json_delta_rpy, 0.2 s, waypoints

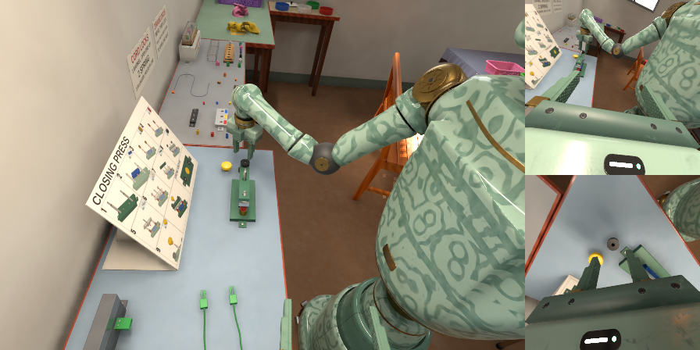R 478 -441 92, 0 0 -100, -82 57 0, 47. L 358 172 315, -14 -97 -18, -99 12 10, 110. Base. Camera 503 326 738, -10 -71 -70, -99 4 10

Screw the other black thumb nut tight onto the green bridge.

{"right": {"position": {"x": 0.0, "y": 0.0, "z": -18.0}, "rotation": {"roll": -0.1, "pitch": 0.2, "yaw": 18.0}}, "left": {"position": {"x": 0.0, "y": -0.7, "z": -0.6}, "rotation": {"roll": -0.2, "pitch": 0.0, "yaw": 0.0}}, "base": {"forward": 0.2, "left": 0.3, "turn_left": 0.0}}
